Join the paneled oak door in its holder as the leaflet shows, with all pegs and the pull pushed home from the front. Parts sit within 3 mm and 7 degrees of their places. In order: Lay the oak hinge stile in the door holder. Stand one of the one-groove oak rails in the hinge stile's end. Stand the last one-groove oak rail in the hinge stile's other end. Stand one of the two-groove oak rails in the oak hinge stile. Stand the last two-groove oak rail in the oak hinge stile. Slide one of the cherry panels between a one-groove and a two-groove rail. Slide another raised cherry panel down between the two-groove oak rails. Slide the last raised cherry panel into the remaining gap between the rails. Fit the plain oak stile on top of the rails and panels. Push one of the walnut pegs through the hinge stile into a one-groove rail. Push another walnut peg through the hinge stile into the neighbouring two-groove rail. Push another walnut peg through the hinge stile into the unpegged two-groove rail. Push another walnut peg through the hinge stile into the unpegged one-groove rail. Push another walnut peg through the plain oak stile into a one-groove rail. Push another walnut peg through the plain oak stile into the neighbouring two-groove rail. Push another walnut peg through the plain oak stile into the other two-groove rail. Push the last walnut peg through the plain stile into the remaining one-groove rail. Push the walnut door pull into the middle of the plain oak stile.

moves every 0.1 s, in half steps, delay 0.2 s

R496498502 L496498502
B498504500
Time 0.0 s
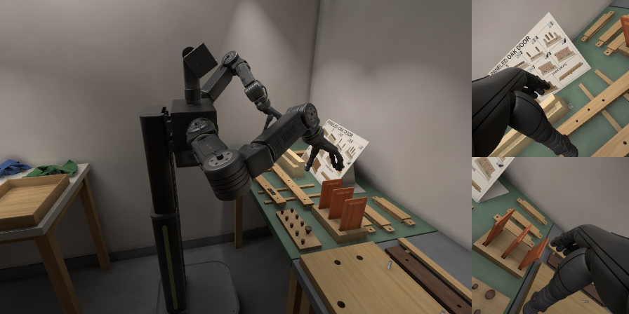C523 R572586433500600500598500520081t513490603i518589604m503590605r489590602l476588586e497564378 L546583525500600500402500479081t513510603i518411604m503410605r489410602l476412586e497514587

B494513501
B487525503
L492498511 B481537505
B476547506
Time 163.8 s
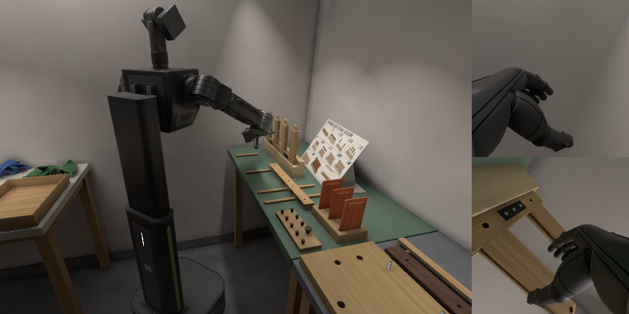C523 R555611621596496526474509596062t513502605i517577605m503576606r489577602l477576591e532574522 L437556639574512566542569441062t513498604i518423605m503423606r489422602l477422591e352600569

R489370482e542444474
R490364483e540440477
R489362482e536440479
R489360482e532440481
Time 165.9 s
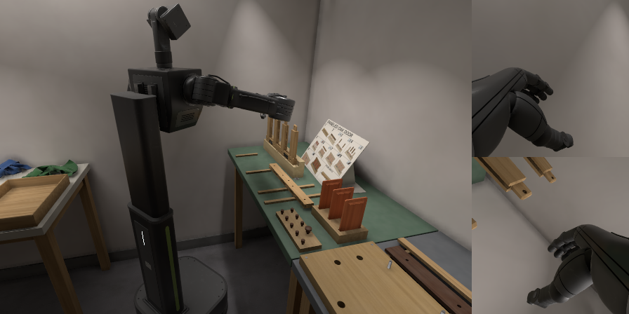C523 R572564593599496510490509599062t513502605i517577605m503576606r489577602l477576591e549553494 L464556635584512553531569435062t513498604i518423605m503423606r489422602l477422591e369600580

B510490426
B509491430
B509492436
B507493445
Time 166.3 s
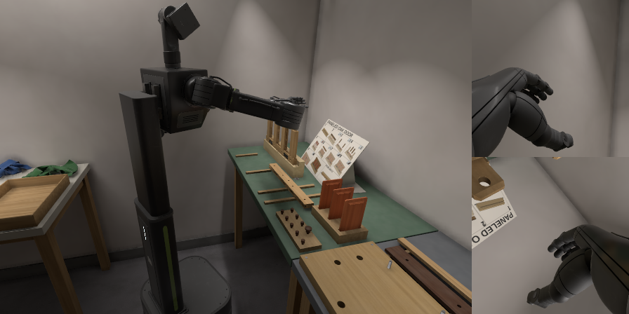C523 R594564560599496489512509599062t513502605i517577605m503576606r489577602l477576591e550553468 L497556623593512534516569430062t513498604i518423605m503423606r489422602l477422591e392600590

B506494458
B504496473
B502498487
hold
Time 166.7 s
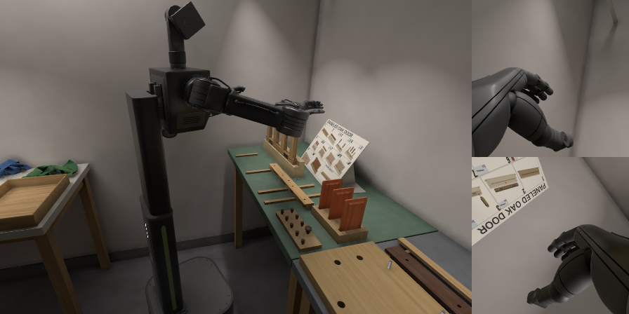C523 R603564537597496476524508597062t513502605i517577605m503576606r489577602l477576591e548553452 L516556613597512521507569428062t513498604i518423605m503423606r489422602l477422591e407600594

hold
hold
hold
hold
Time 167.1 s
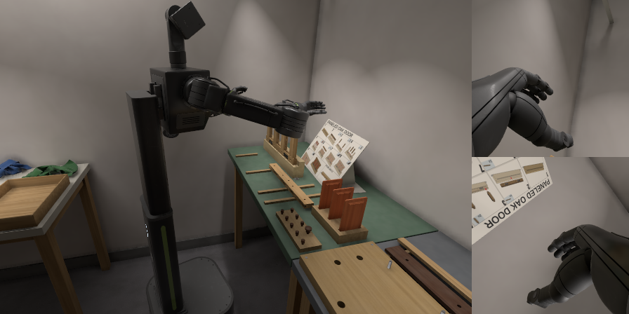C523 R603563537597496475525509596062t513502605i517577605m503576606r489577602l477576591e547553451 L516556613597512521507569428062t513498604i518423605m503423606r489422602l477422591e408600594

hold
hold
hold
R496504489500498507500t500502500i500499500m500498500r500499500l500498500
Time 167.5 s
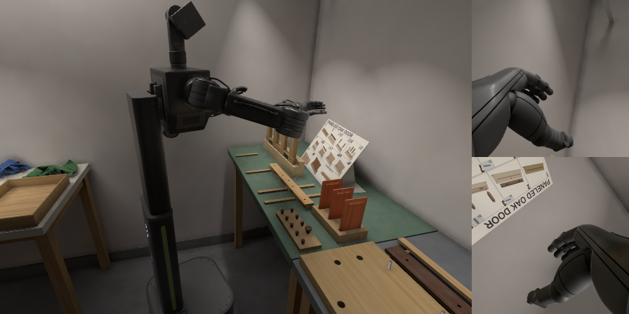C523 R603564536597496475525509596062t513502605i517577605m503576606r489577602l477576591e547553451 L516556613597512521507569428062t513498604i518423605m503423606r489422602l477422591e408600594

R493510475501496516500t500507500i500493500m500492500r500493500l500492500
R492520457503494527500t500512500i500489500m500488500r500489500l500489500
R491526441503494537500t500511500i500489500m500488500r500489500
R490532433502492544500t500510500i500490500m500494500r500490500l499498499
R489534427503492547500t500503500i500495500m500495500r500495500l499498500
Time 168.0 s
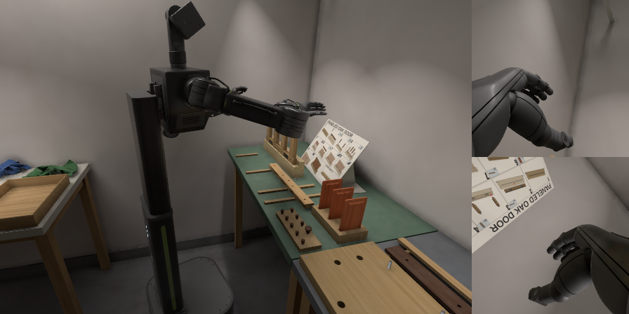C523 R602566533597505478522510597046t513510605i517569606m503567606r489569603l477566592e546552445 L516556613597512521507569428062t513498604i518423605m503423606r489422602l477422591e408600594

R491536428503492547500t499503500i500496500r500496500
R491536428503492547500t500501500l500498500
R491536428503492550500t500510498i500494499m500497499
R492536427503490550500t500502500i500498500m500499500
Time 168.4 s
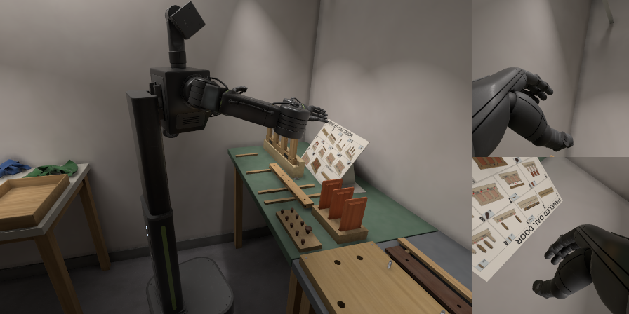C523 R601574520593533483513515598032t513516605i517561606m503561606r489562603l476563592e542547432 L516556612597512521507569428062t513498604i518423605m503423606r489422602l477422591e408600594

R492536427503492550500i500501500m501500500
R494536428504492548500m500501500
R494536428504492548500m500501500
R492536427504490548500
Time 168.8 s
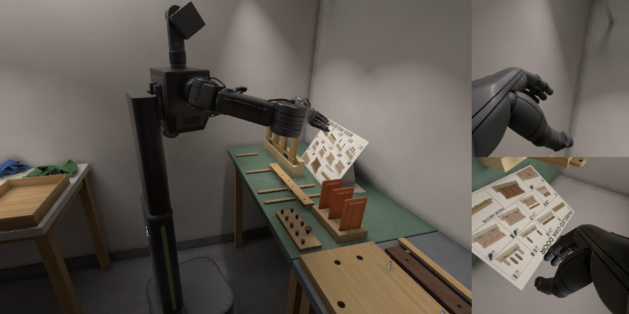C523 R600580510583555487505516599028t513519604i517560605m503560605r489561603l477563592e537542422 L516556612597512521507569428062t513498604i518423605m503423606r489422602l477422591e408600594

R492538427503490550500
R492538427503492550500
R494536428503492550500
R494536431503492550500
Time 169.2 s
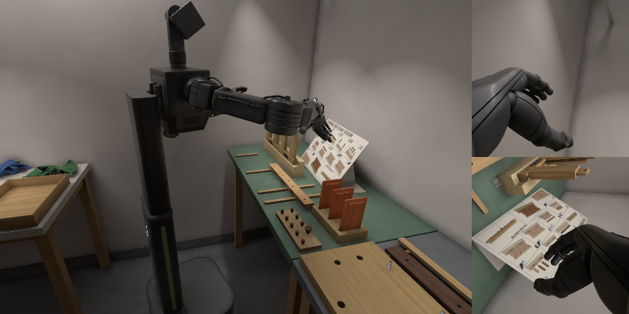C523 R599587498565575492495515599030t513518605i517561605m503561605r489561603l477563592e532540416 L516556612597512521507569428062t513498604i518423605m503423606r489422602l477422591e408600594

R494538431503490550500
R493538430504490548500
R493538430504490548500
R493538432504492548500
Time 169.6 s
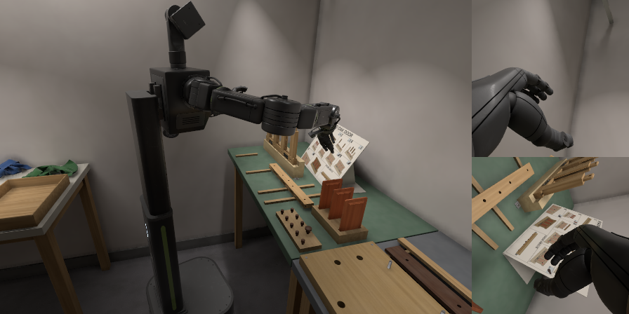C523 R597595486542591495487511599030t513518605i517561605m503561605r489561603l477563592e531540415 L516556612597512521507569428062t513498604i518423605m503423606r489422602l477422591e408600594

R493540432503492547500
R493542435503492547500
R493544445501492538500e528518536
R495548459501494528500
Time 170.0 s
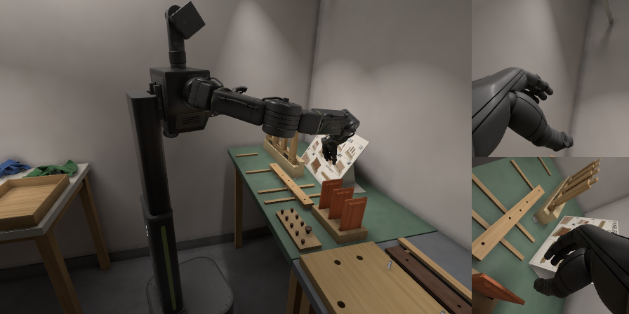C523 R596602474517599499480504598030t513518605i517561605m503561605r489561603l477563592e533543418 L516556612597512521507569428062t513498604i518423605m503423606r489422602l477422591e408600594

R495544476501496516500
R496538489500500507500
R495524496
hold
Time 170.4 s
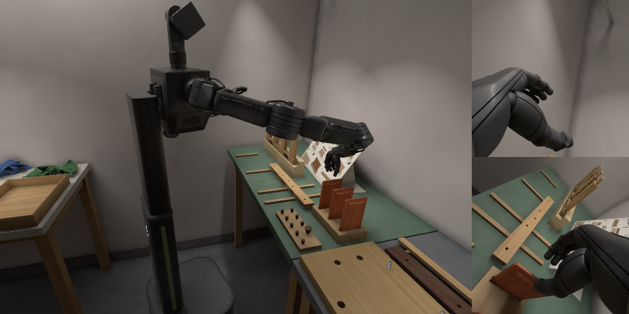C523 R595609468501600501476499597030t513518605i517561605m503561605r489561603l477563592e536546422 L516556612597512521507569428062t513498604i518423605m503423606r489422602l477422591e408600594

hold
hold
hold
hold
hold
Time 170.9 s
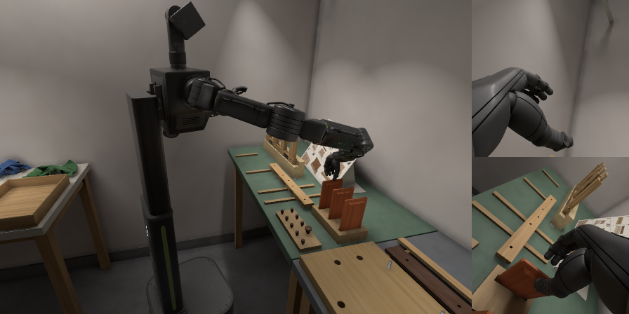C523 R595612468500600500477500597030t513518605i517561605m503561605r489561603l477563592e537546423 L516556612597512521507569428062t513498604i518423605m503423606r489422602l477422591e408600594

R496498502
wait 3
R498504503
R498512503
R498524503
R498534503
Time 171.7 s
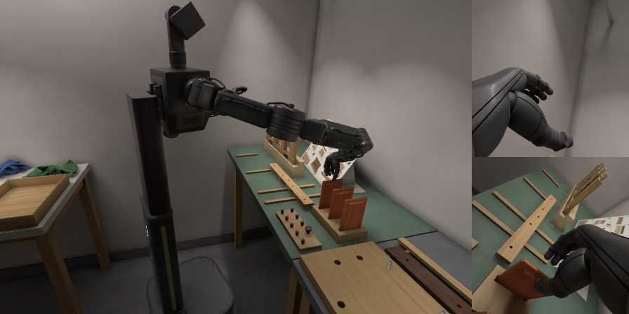C523 R595613468500600500477500597030t513518605i517561605m503561605r489561603l477563592e537547423 L516556612597512521507569428062t513498604i518423605m503423606r489422602l477422591e408600594

R499538502
R499540502
R496542502
R497542500
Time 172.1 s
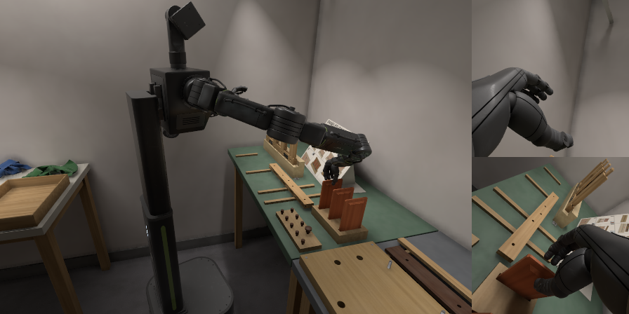C523 R595619468500600501477499597030t513518605i517561605m503561605r489561603l477563592e538549425 L516556612597512521507569428062t513498604i518423605m503423606r489422602l477422591e408600594

R496536499
R497526500
R497514500
hold
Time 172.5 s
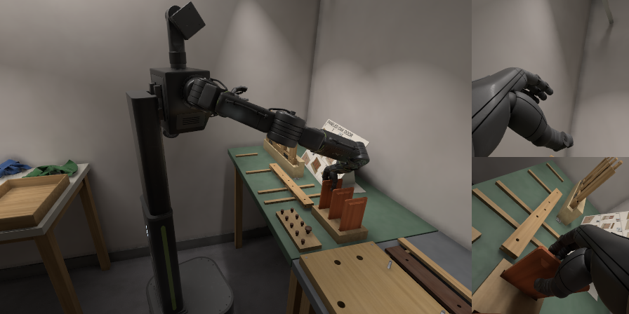C523 R595625468500600500477500597030t513518605i517561605m503561605r489561603l477563592e538553427 L516556612597512521507569428062t513498604i518423605m503423606r489422602l477422591e408600594

hold
Rt500504500i500497500m500497500r500496500l500497500
Rt500506500i500495500m500495500r500494500l500494500
Ri500495500m500495500r500494500
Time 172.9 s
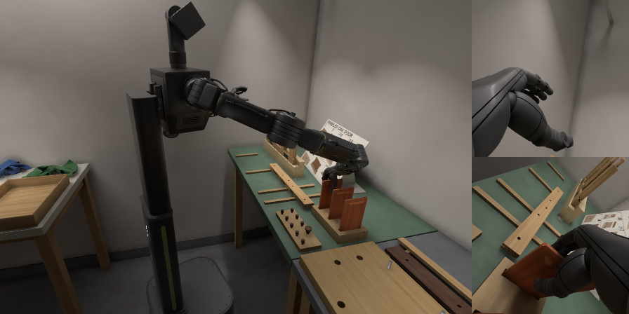C523 R595626468500600500477500597029t513519605i517561605m503560605r489561603l477562592e538553428 L516556612597512521507569428062t513498604i518423605m503423606r489422602l477422591e408600594

Rt500505500i500495500m500495500r500494500l500495500
Rt500504500i500494500m500495500r500494500l500495500
Rt500505500i500494500m500494500r500494500l500495500
Rt500505500i500494500m500494500r500494499l500495500
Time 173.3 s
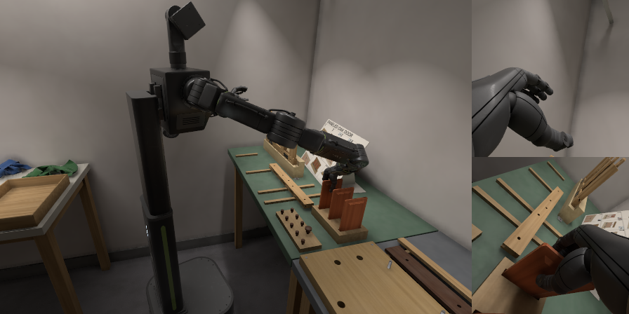C523 R595626468500600500477500597016t513525605i517554606m503554606r489553603l476555592e538553428 L516556612597512521507569428062t513498604i518423605m503423606r489422602l477422591e408600594

Rt500505500i500494500m500494500r500494499l500495500
Rt500500499i500494500m500498500r500499499l500495500
R497500500t500506498i500497499m500498499r501499500l501494500
Rt501514495i500496497m500498498r501498499
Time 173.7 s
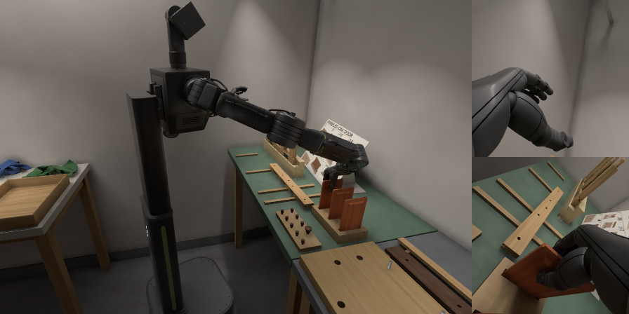C523 R595626468500600500477500597010t513525605i517548606m503549606r489548602l476548592e538553428 L516556612597512521507569428062t513498604i518423605m503423606r489422602l477422591e408600594

Rt502520493i500494497m500497498
Rt502521493i500493497m501496498l500499500
R497498500499500502500r500498499l500498499
Ri499492497
Rt501518493l501497499
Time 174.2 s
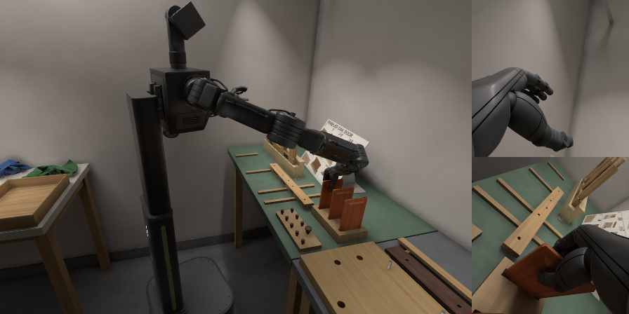C523 R595626468500600500476500597008t513528605i518548605m503549605r490548602l476547592e538553428 L516556612597512521507569428062t513498604i518423605m503423606r489422602l477422591e408600594

R496498499500500500500
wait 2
R497488500
R497478500
R497462500
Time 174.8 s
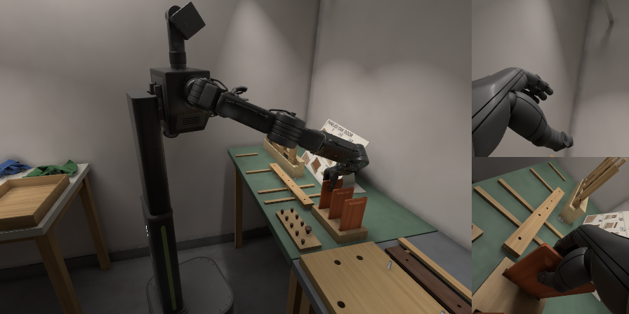C523 R595626468500600500476500597008t513528604i517548605m504549605r489548602l476547592e538553428 L516556612597512521507569428062t513498604i518423605m503423606r489422602l477422591e408600594

R496448502
R496436505500502500500e493468482
R493428512500506500500e497464480
R491418533500512500500
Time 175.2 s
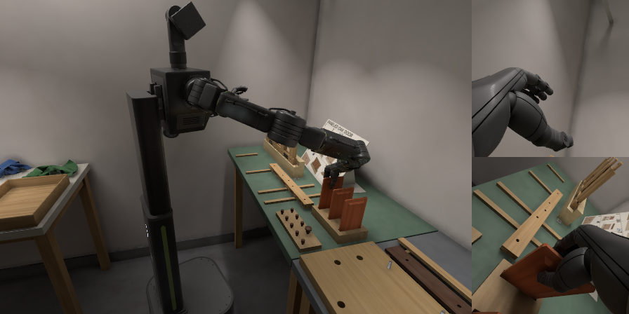C523 R595621468500600500476500597008t513528604i517549605m504549605r489548602l477546592e538550425 L516556612597512521507569428062t513498604i518423605m503423606r489422602l477422591e408600594

R487408555500520500500
R482396574500526500500
R481390586500530500500
R478386590503534500500
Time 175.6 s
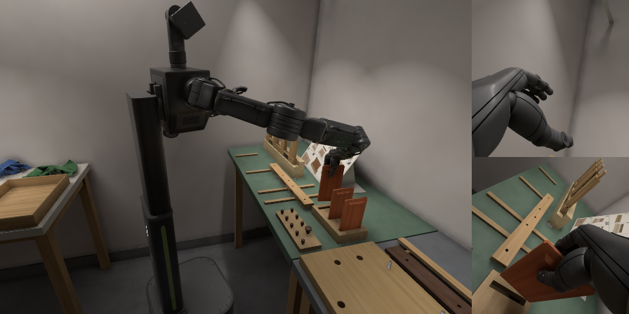C523 R594607474500600499483501599008t514528604i517549605m504549605r489547602l477545592e536543421 L516556612597512521507569428062t513498604i518423605m503423606r489422602l477422591e408600594

R478386593503534500500
R478384593503534500500
R478384593502534501500e517466518
R477384595502534501500e520464523
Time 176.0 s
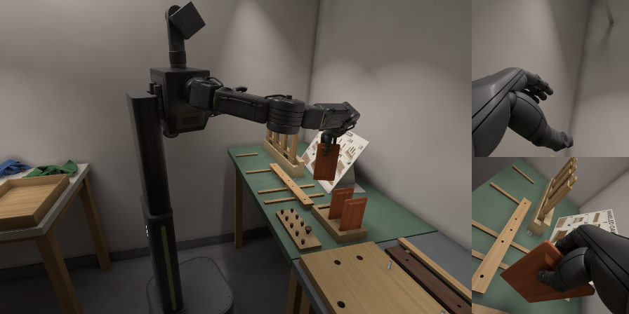C523 R591589488500600500502500600008t514529604i517550605m504549605r489547602l477545592e536538420 L516556612597512521507569428062t513498604i518423605m503423606r489422602l477422591e408600594

R478386593500534500500t499517494i500489496e522462531
R477386595500534500500e528460543
R478386593500536500500e529458549
R478384593503536500500e530452557
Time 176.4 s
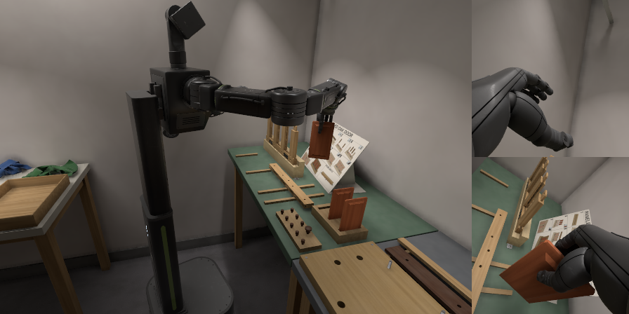C523 R588571504500600499521501598008t514528604i517549605m504549605r489547602l477545592e539532425 L516556612597512521507569428062t513498604i518423605m503423606r489422602l477422591e408600594

R477388595501536498500
R476402599501536498500
R474424608500540500500
R473456620500544500500
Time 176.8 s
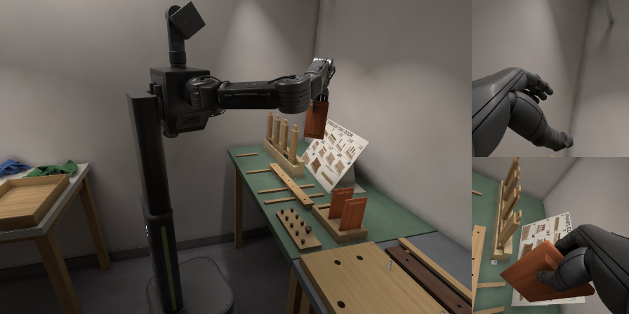C523 R585553519500600500540500592008t514528604i517549605m504548605r489547602l477545592e544524435 L516556612597512521507569428062t513498604i518423605m503423606r489422602l477422591e408600594

R472484629500548500500
R470502637501550498500e519462622
R469510639501550498500e509452632
R468512641501550498500e495440641
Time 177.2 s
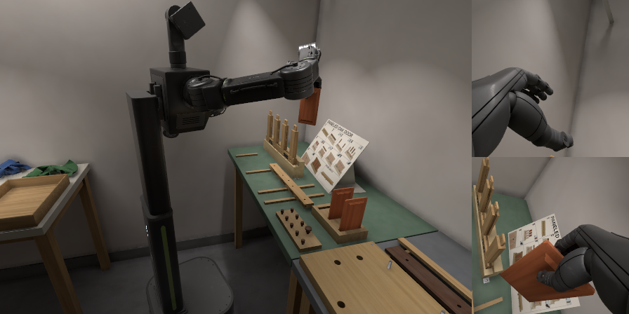C523 R581546539499600499562501579008t514528604i517549605m504549605r489547602l477545592e548518452 L516556613597512521507569428062t513498604i518423605m503423606r489422602l477422591e408600594

R467512638501552498500e478430653
R467512638501552498500e462436661
R471512633501552496500e449448666
R480518617501544496500t498517494l500499500e448474653
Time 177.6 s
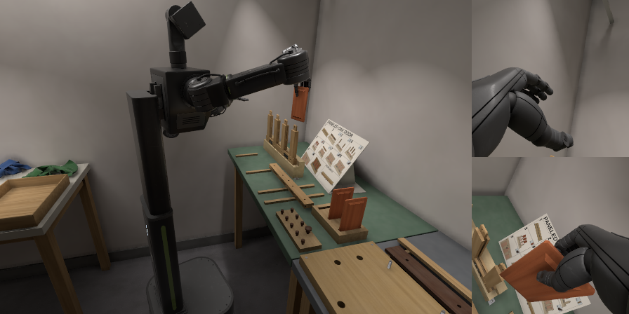C523 R576548565498600499584502555008t514528604i517549605m504549605r489547602l477545592e546507476 L516556613597512521507569428062t513498604i518423605m503423606r489422602l477422591e408600594

R491526596502536497500e455500628
R502530561501522498500
R510530530501512498500
R510522507
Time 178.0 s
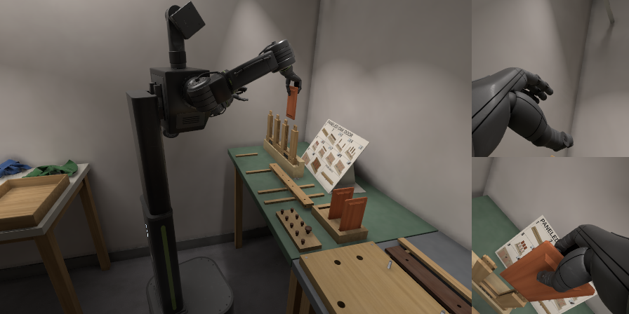C523 R573551581499600499593501537008t513528604i517549605m504549605r489547602l476545592e538505498 L516556613597512521507569428062t513498604i518423605m503423606r489422602l477422591e408600594

hold
hold
hold
hold
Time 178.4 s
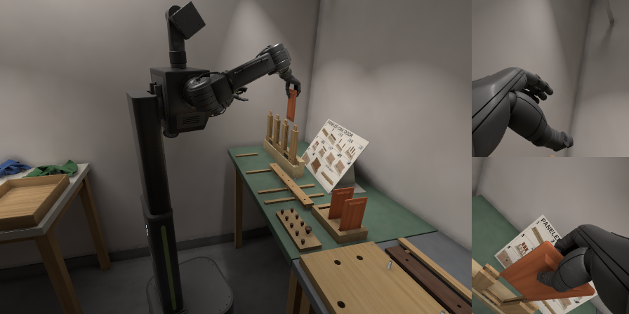C523 R575555584500600500594500533008t513528605i517549605m504549605r489547602l476545592e538507500 L516556613597512521507569428062t513498604i518423605m503423606r489422602l477422591e407600594

hold
hold
hold
R500500493
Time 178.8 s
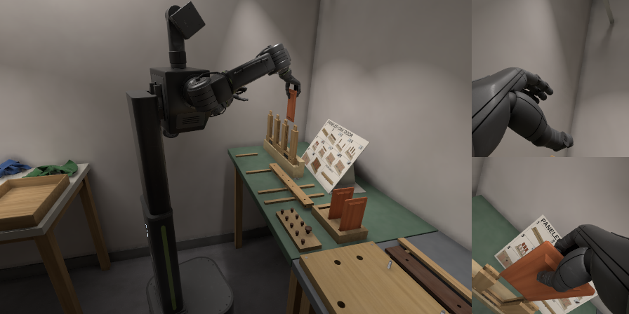C523 R575555584500600500594500534008t513528605i517549605m504549605r489547602l476545592e538507500 L516556613597512521507569428062t513498604i518423605m503423606r489422602l477422591e407600594

R502500491m499497499l501498499
hold
hold
hold
hold
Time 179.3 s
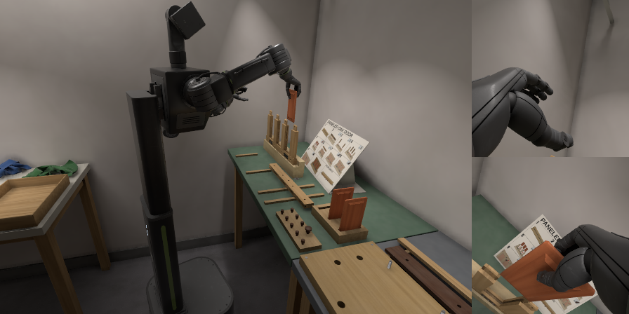C523 R575555583500600500594500534008t513528605i517549605m503549605r489547602l477544591e538507500 L516556613597512521507569428062t513498604i518423605m503423606r489422602l477422591e407600594

R498506496500496500500
R501514496499494502500
R501524496t497516494
R499530494
R498532496
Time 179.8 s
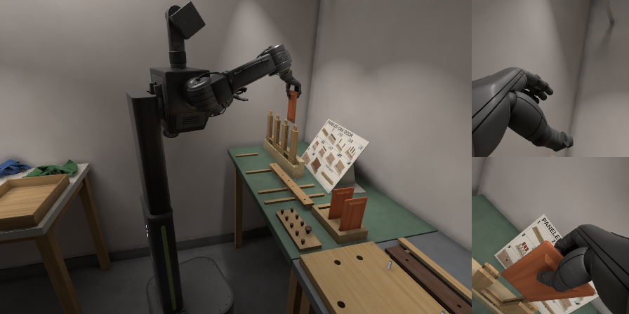C523 R575557583499600499593501536008t513528604i517549605m503549605r489547602l477544591e539508500 L516556613597512521507569428062t513498604i518423605m503423606r489422602l477422591e407600594

R497530498
R497520498
hold
R498502496
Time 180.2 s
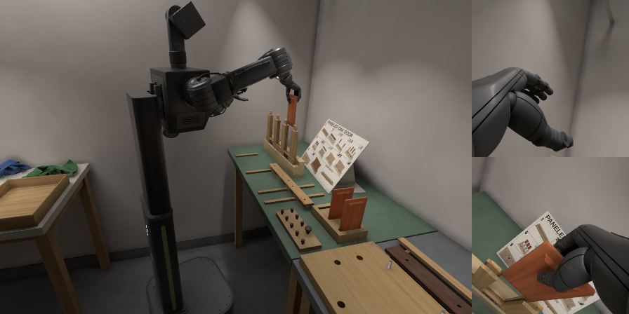C523 R575562583499600499593501536008t513528604i517549605m503549605r489547602l477544591e540510500 L516556613597512521507569428062t513498604i518423605m503423606r489422602l477422591e407600594

hold
hold
R500500497502500501500
R500502497
R500506497
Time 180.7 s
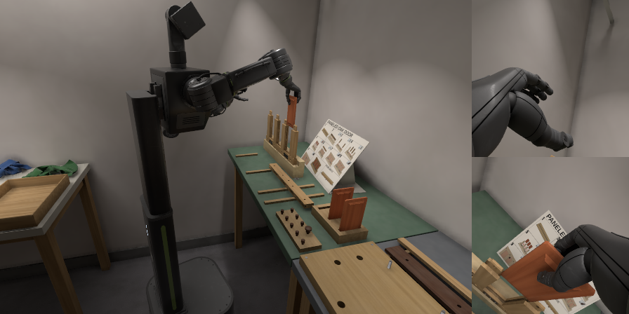C523 R575563583499600499593501536008t513528604i517549605m503549605r489547602l477544591e540511500 L516556613597512521507569428062t513498604i518423605m503423606r489422602l477422591e407600594

R500508497
R498508496
R498508496
R498510496
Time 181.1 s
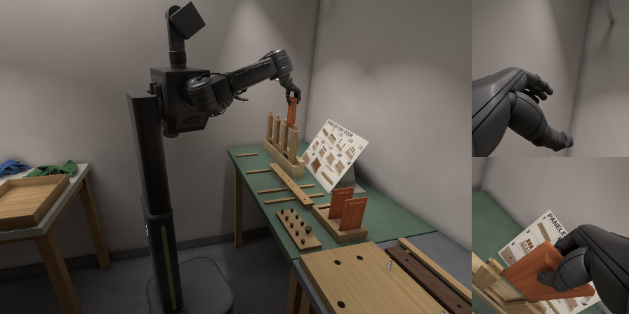C523 R576564583499600500593501536008t513528604i517549605m503549605r489547602l477544591e540511500 L516556613597512521507569428062t513498604i518423605m503423606r489422602l477422591e407600594

R498510496
R498508496
hold
hold
